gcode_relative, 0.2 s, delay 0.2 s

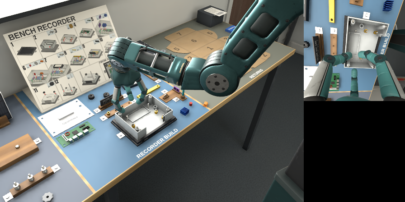R 429 209 890, -5 -16 -99, -99 11 3, 41, tips 0 -16 152, 18 10 153, -43 25 152. Base. Camera -226 462 1486, 68 -34 -65, -44 -90 1

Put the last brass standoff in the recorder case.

G91 G1 X16.1 Y25.7 Z-11.0 A2.7 B-0.5 C5.6 S40.8
